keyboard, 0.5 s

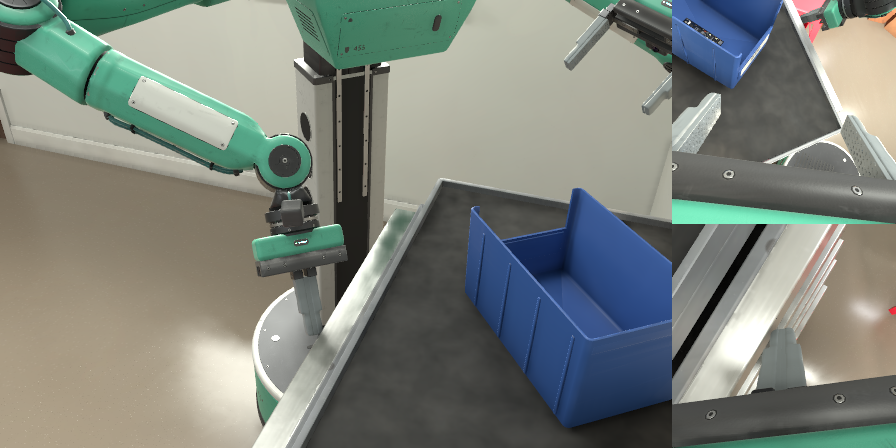R -35 587 645, 18 82 -55, -95 0 -30, 0. L 347 330 816, -66 66 -35, -60 -19 78, 110. Camera 657, -1 56 83, 100 1 0

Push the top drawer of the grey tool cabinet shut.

R> d14 s6
